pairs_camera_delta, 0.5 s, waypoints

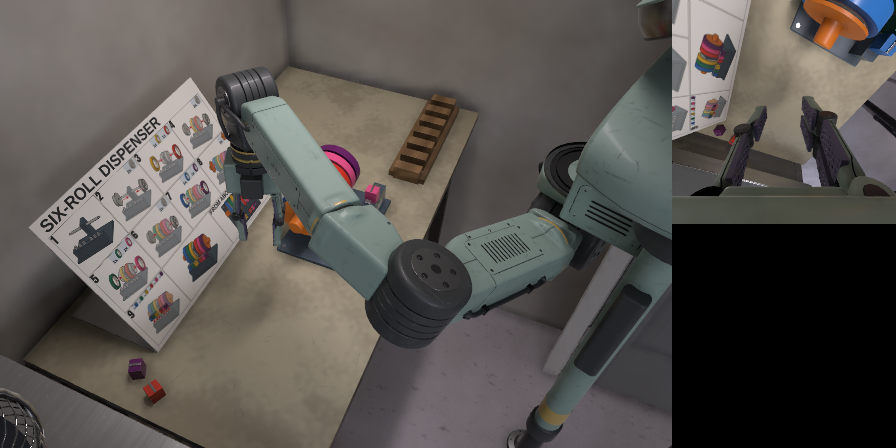R -126 9 920, -2 76 65, 100 1 2, 44. Base. Camera 864, -1 -67 -74

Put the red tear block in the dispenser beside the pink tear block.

position x=-115 y=+151 z=-58 rotation rx=+5.2 ry=-20.9 rz=-22.2 | base forward=+0 left=+0 turn_left=+0.0
